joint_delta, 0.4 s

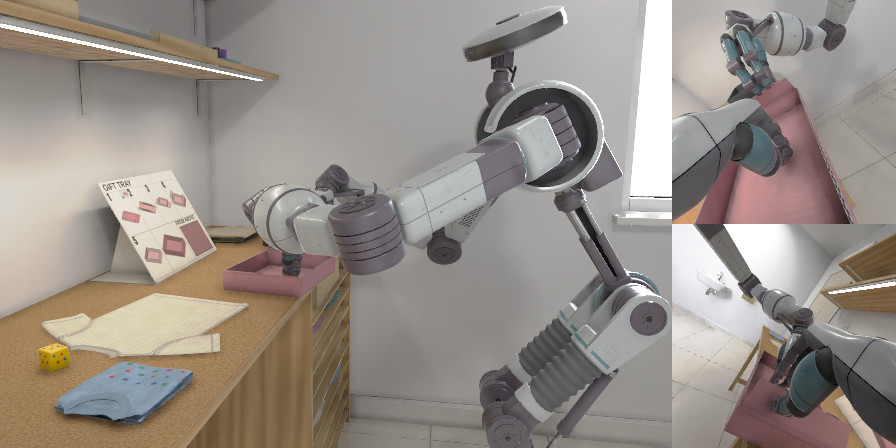R joints 52 32 -13 114 93 -74 -44, 625 -87 110, 7 52 -85, 15 84 52, 47, tips 20 19 154, 30 86 154, 6 86 154. L joints 94 44 -75 101 102 -55 -47, 668 26 21, -1 -15 -99, 3 99 -15, 0, tips 18 -57 150, 30 -64 154, 4 -61 153. Torso joints 391. Base. Camera 310 1510 428, 16 -97 -17, -99 -16 0

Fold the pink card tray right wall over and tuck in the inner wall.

R499499500498501501498480t502513499i500500500m500500500 L497499497497499500497500t507474487i499522489m502508496 B500500500
